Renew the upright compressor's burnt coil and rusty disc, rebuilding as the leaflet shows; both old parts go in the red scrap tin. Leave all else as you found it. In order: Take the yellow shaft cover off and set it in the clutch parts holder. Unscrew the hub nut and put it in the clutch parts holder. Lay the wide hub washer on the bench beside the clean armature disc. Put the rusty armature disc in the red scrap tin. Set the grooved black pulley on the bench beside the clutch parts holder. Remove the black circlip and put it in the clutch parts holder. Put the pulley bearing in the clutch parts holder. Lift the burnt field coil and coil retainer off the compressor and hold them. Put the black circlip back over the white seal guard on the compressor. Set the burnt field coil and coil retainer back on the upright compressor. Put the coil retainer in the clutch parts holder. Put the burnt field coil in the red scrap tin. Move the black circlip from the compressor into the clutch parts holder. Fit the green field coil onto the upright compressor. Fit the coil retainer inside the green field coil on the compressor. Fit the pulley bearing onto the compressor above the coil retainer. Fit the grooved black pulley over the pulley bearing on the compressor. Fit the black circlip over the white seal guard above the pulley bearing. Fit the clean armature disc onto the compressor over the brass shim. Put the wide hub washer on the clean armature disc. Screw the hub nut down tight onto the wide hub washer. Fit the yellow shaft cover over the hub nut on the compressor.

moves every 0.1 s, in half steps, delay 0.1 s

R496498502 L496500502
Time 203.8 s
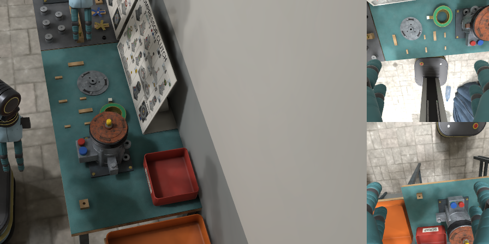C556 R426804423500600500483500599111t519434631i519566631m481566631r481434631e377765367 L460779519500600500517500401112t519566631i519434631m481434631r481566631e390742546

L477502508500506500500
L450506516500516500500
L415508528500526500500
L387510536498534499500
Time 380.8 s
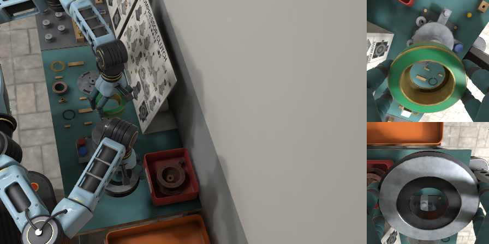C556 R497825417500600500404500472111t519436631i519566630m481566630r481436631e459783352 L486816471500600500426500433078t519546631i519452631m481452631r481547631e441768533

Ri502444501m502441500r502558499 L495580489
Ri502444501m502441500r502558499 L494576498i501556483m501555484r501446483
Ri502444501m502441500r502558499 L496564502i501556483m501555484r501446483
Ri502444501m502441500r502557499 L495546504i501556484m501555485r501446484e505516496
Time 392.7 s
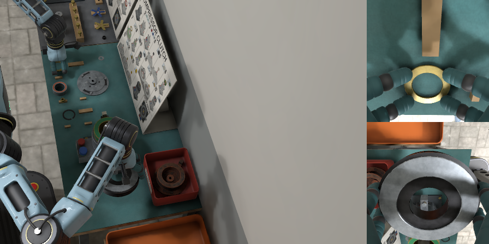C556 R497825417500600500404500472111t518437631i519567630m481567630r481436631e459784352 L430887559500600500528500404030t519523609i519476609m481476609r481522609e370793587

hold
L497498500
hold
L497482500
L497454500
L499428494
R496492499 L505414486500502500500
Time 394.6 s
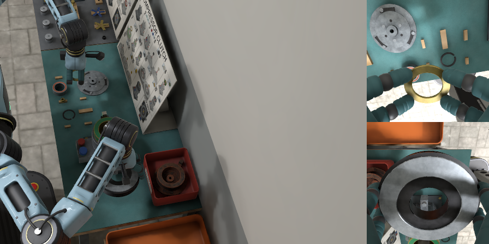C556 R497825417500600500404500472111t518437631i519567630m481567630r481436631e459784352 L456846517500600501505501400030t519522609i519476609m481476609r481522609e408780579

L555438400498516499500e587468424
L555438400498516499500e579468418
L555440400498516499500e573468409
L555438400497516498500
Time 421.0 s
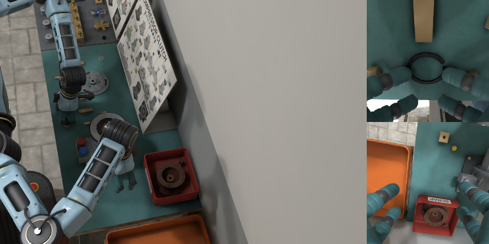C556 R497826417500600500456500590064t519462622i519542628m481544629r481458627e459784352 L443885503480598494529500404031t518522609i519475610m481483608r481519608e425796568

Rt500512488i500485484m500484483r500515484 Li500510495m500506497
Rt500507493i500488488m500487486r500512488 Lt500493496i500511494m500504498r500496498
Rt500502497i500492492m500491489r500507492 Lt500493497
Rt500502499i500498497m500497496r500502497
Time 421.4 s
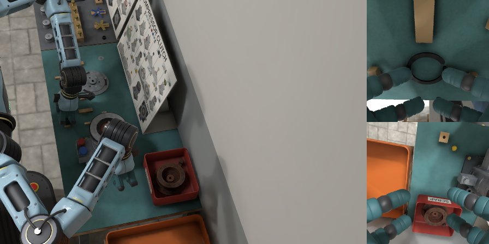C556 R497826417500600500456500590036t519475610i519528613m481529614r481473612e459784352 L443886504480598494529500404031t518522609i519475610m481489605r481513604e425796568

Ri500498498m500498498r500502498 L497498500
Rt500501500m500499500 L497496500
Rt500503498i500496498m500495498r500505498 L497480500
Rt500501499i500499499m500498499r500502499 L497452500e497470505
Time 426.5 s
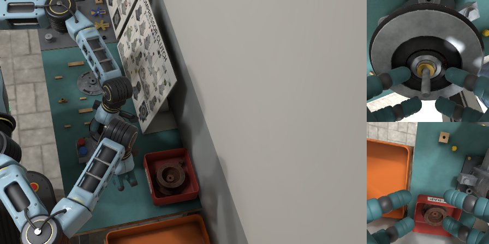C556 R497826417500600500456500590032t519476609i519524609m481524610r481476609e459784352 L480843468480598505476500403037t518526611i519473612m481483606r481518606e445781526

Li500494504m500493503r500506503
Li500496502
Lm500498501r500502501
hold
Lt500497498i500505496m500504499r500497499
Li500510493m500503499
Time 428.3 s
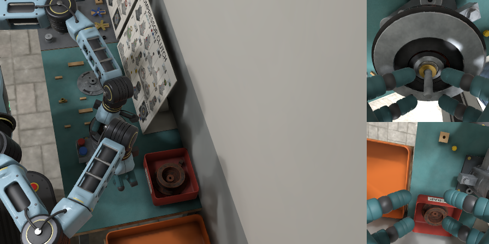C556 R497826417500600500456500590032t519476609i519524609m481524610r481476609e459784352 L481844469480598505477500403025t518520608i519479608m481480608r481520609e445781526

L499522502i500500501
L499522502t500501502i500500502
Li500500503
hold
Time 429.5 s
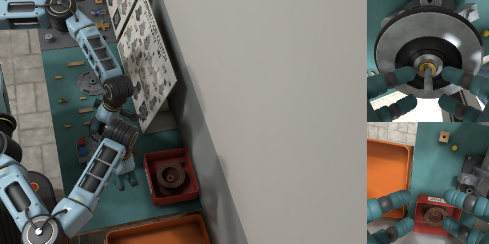C556 R497826417500600500456500590032t519476609i519524609m481524610r481476609e459784352 L481842469480598505477500403027t519522611i519479611m481480609r481520609e445780526

Lt500501499i500499499m500498501r500502500
L497492500i500499499
L496480502r500501500
L495458507m500499500
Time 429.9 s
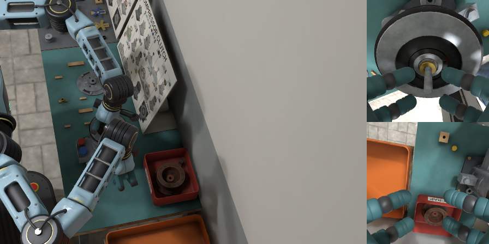C556 R497826417500600500456500590032t519476609i519524609m481524610r481476609e459784352 L481842469480598505477500403027t519522609i519479610m481479609r481522609e445780526

L493444517
L486448541500500497500
L478470570499500494500
L472504595497500493500e473486598
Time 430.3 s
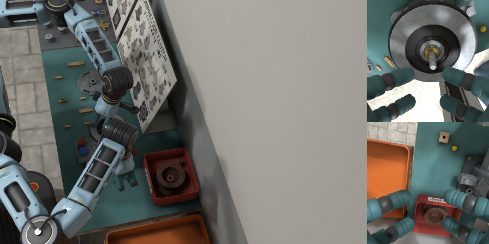C556 R497826417500600500456500590032t519476609i519524609m481524610r481476609e459784352 L480833473481598505476500403028t519522609i519478609m481478609r481522609e443775534

L469534610497500493500
L466556615497500493500
L466570615497500493500
L467576611499500492500
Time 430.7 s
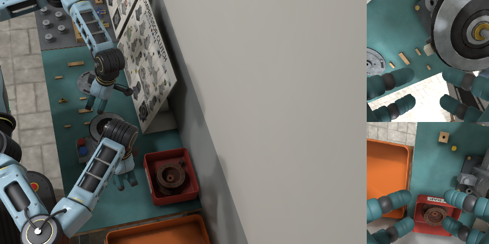C556 R497826417500600500456500590032t519476609i519524609m481524610r481476609e459784352 L475839491486599503476500403028t519522609i519478609m481478609r481522609e435776553

L468580609499500492500
L466582608500500493500
L466582608499500494500
L469580608499500494500
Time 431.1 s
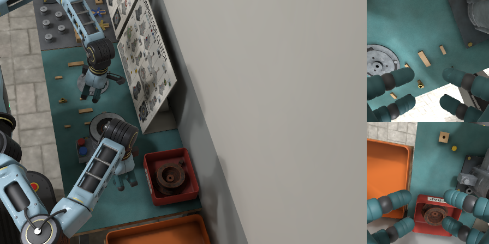C556 R497826417500600500456500590032t519476609i519524609m481524610r481476609e459784352 L470852508491600502476500403028t519522609i519478609m481478609r481522609e427780565

L469580608499500492500e428528562
Re502496501 L469582608499500492500e427526552
L467582606499500492500
L470586603499500492500
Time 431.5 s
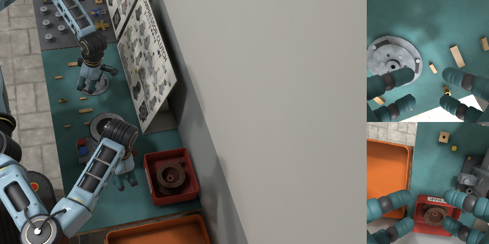C556 R497826417500600500456500590032t519476609i519524609m481524610r481476609e459784352 L465866527495600501476500403028t519522609i519478609m481478609r481522609e414786576

L472586593499500492500
L481562562
L488530531
hold
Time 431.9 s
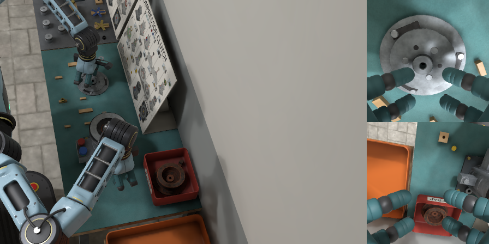C556 R497826418500600500456500590032t519476609i519524609m481524610r481476609e459783352 L460881543499600499476499403028t519522609i519478609m481478609r481522609e404791582

hold
hold
hold
hold
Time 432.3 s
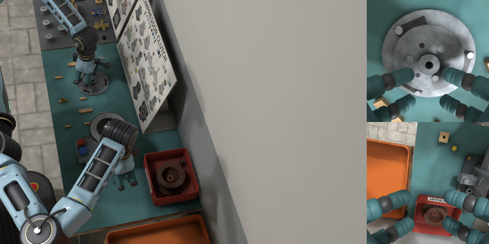C556 R497826418500600500456500590032t519476609i519524609m481524610r481476609e459783352 L460882544500600500476500403028t519522609i519478609m481478609r481522609e403792582

hold
L501500498
hold
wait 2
L498502499
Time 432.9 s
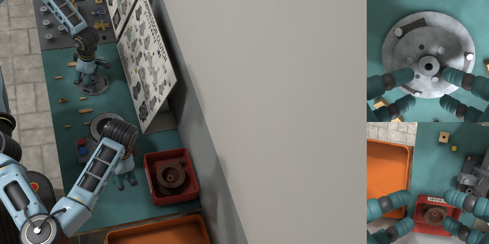C556 R497826417500600500456500590032t519476609i519524609m481524610r481476609e459783352 L460882544500600500476500403028t519522609i519478609m481478609r481522609e403792582

L500506497
L500514497
L500520497
L498518499
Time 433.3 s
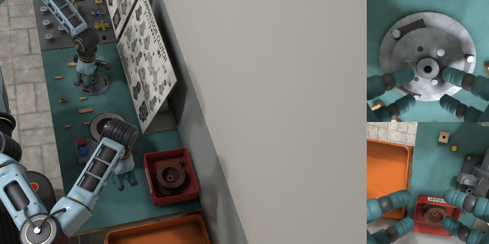C556 R497826417500600500456500590032t519476609i519524609m481524610r481476609e459783352 L460883544500600500476500403028t519522609i519478609m481478609r481522609e404792582

hold
hold
hold
Lt499495500i500505500m500505500r500495500
hold
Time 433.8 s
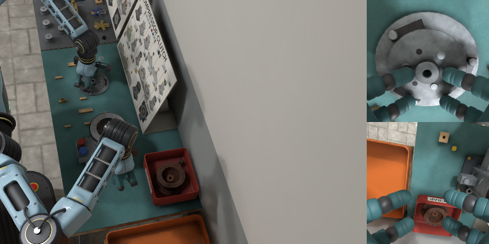C556 R497826417500600500456500590032t519476609i519524609m481524610r481476609e459783352 L460885543500600500476500403028t519522609i519478609m481478609r481522609e405793581

Lt500495500i500502500m500505500r500495500
Lt501500500i500499500m500505500r500495500
Lt500501500m500505500r500495500
Lm500505500r500495500
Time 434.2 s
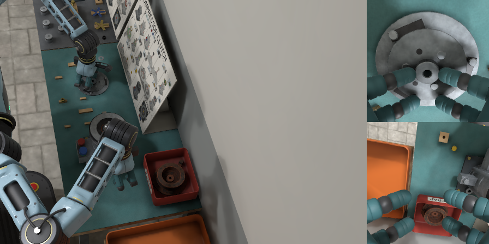C556 R497826417500600500456500590032t519476609i519524609m481524610r481476609e459783352 L460885543500600500476500403023t519518609i519480609m481484609r481516609e405793581

Lm500505500r500495500
Lm500505500r500495500
Lm500505500r500495500
Lm500505500r500495500
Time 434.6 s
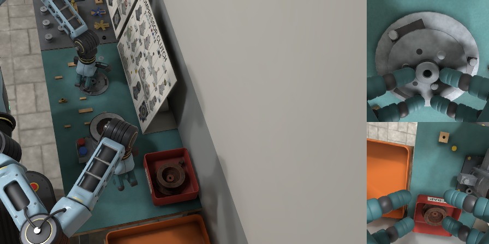C556 R497826417500600500456500590032t519476609i519524609m481524610r481476609e459783352 L460885543500600500476500403024t518519609i519479609m481490609r481510609e405793581

Lm500505500r500495500
Lt500498499i500504499m500503498r500497498
Lt500491494i500514491m500511490r500489490
Lt500486490i500521484m500517482r500483482
Lt500485488i500522481m500518480r500482480
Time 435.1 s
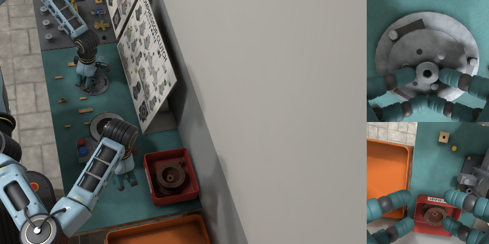C556 R497826417500600500456500590032t519476609i519524609m481524610r481476609e459783352 L460885544500600500476500403020t518518608i519481608m481494608r481506608e405793581

Lt500488492i500518488m500517484r500483484
Li500518487
Lt500487491m500517484r500483484
L497502500i500519486r500482483
L497500500i500519485m500518482r500482482
hold
L497498500
L497496500
L497494500
L497492500
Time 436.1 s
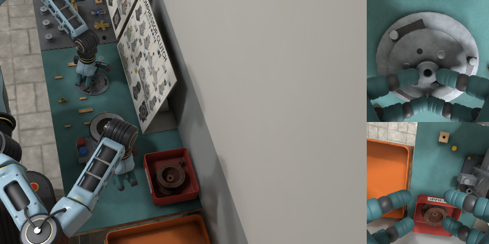C556 R497826417500600500456500590032t519476609i519524609m481524610r481476609e459783352 L460885544500600500476500403016t519515607i519484607m481495607r481504607e404793582

L498492499t500486490i500520484
L500488500
L500486500
L498482499
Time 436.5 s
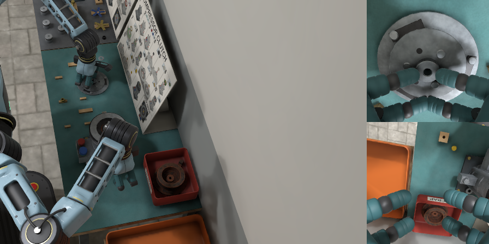C556 R497826418500600500456500590032t519476609i519524609m481524610r481476609e459783352 L460884544500600500476500403015t519515608i519484608m481495607r481504607e404793582

L498480499t500486489i500521481m500519482r500481482
L498478499i500522479r500481481
hold
hold
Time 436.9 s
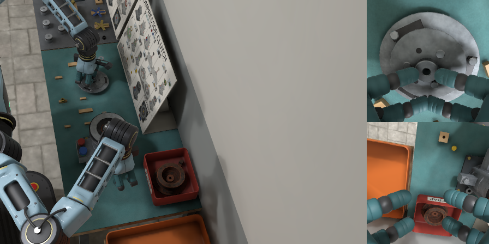C556 R497826418500600500456500590032t519476609i519524609m481524610r481476609e459783352 L460881544500600500476500403015t519514607i519483609m481495607r481504607e403792582

hold
hold
L499486494
L500474486
L506452470
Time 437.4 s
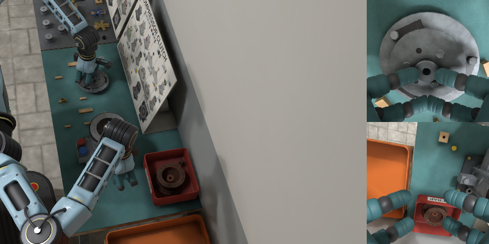C556 R497826418500600500456500590032t519476609i519524609m481524610r481476609e459783352 L460880543500600500476500403015t519514607i519483609m481495607r481504607e403791582

Re502500501 L510434454e524472490
L516416435
L519406423
L522402413
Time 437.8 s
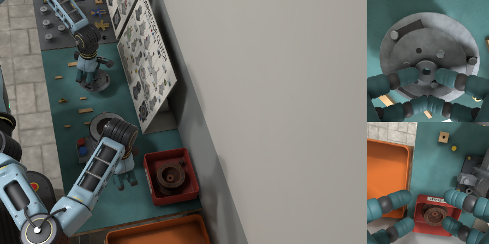C556 R497826418500600500456500590032t519476609i519524609m481524610r481476609e459783352 L462870537500600500476500403015t519514607i519483609m481495607r481504607e406787581

L522402408
L522404406
L522406406t500487491i500522478m500519481
L521408403e560458442
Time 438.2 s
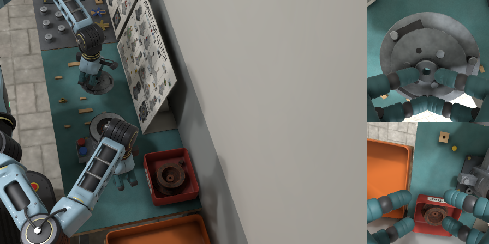C556 R497826417500600500456500590032t519476609i519524609m481524610r481476609e459783352 L467853521500600500476500403015t519514607i519483609m481495607r481504607e415781575

L523410401e559458436
L524414400e558458428
L523420397e555462421
L524430392
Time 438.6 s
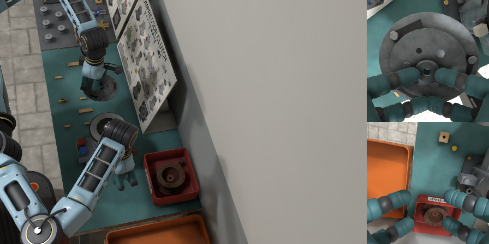C556 R497826417500600500456500590032t519476609i519524609m481524610r481476609e459783352 L472838504500600500476500403015t519515608i519484609m481495607r481504607e426773564

L525442391
L525462391
L523484397
L521508410
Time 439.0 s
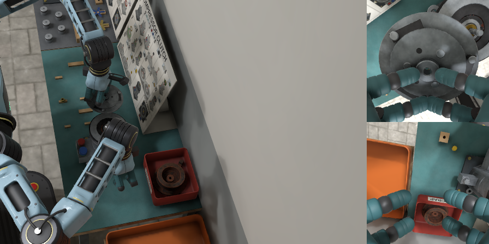C556 R497826417500600500456500590032t519476609i519524609m481524610r481476609e459783352 L477828485499600500476500403015t519515608i519484609m481495607r481504607e435769549

L516524428
L512528452
L506524470
hold
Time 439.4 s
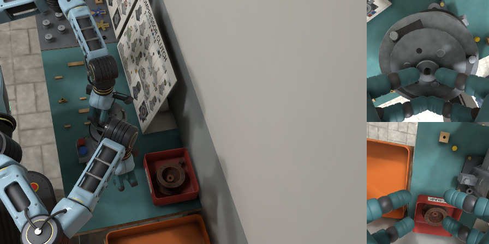C556 R497826417500600500456500590032t519476609i519524609m481524610r481476609e459783352 L480831470499600500476500403015t519515609i519484609m481495607r481504607e441771536

L500504497
hold
hold
hold
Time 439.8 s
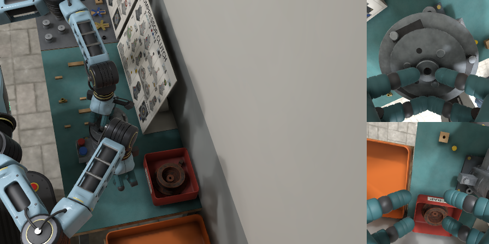C556 R497826417500600500456500590032t519476609i519524609m481524610r481476609e459783352 L481833469500600500476500403015t519515609i519484609m481495607r481504607e442772534

hold
hold
L496496502
L495496504
hold
L496496502
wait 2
L496498499
L496500499
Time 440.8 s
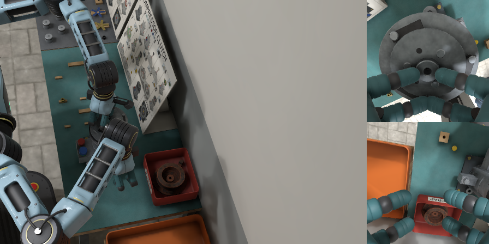C556 R497826417500600500456500590032t519476609i519524609m481524610r481476609e459783352 L481833469500600500476500403015t519515609i519484609m481495607r481504607e442772535

L496508499
L497518500
L497524500
L497528500
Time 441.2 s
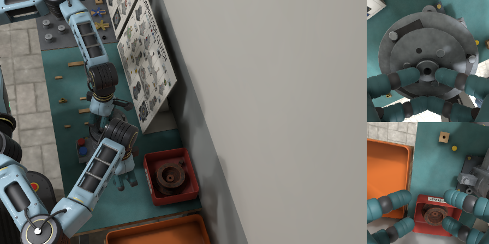C556 R497826417500600500456500590032t519476609i519524609m481524610r481476609e459783352 L481835469500600500476500403015t519515609i519484609m481495607r481504607e442772534

L496526502
L496524502
L496514502
L497506500
